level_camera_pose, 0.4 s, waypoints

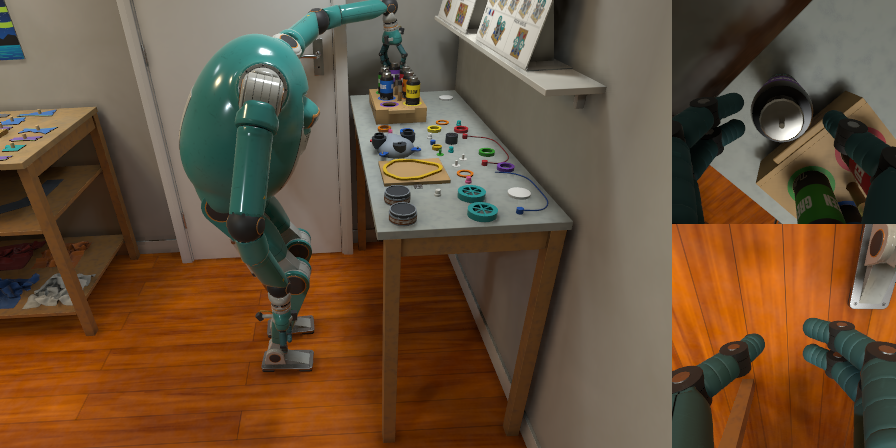R -212 1121 1142, -1 100 -1, -3 1 100, 30, tips 0 -24 145, 12 23 147, -12 23 147. L 229 473 2109, 13 98 13, 72 0 -69, 62, tips 0 40 146, 12 -39 147, -12 -39 146. Base. Camera 1435, -2 51 86, 100 4 0
R447780535499600499497501600030t500500500i500500500m500500500 L557618777513598513572500431062t500500500i500500500m500500500 B500500500

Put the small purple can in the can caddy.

R447780535499600499497501600029 L558621777513598513572500431046t500492500i500508500m500508500
